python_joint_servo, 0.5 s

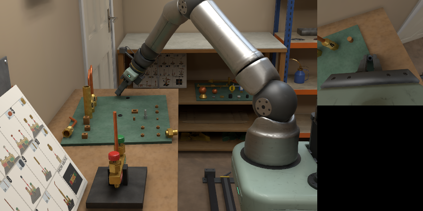R joints 43 46 -14 85 65 35 -87, 537 -504 32, 60 -15 -79, -24 -97 0, 16. Torso joints 477. Base. Camera 291 1065 549, 5 -94 -35, -100 -5 -2
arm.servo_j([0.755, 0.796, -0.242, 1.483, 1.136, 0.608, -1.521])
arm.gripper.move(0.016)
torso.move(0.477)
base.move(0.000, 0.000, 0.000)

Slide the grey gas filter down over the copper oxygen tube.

arm.servo_j([0.648, 0.557, -0.266, 1.711, 1.074, 0.564, -1.439])
arm.gripper.move(0.000)
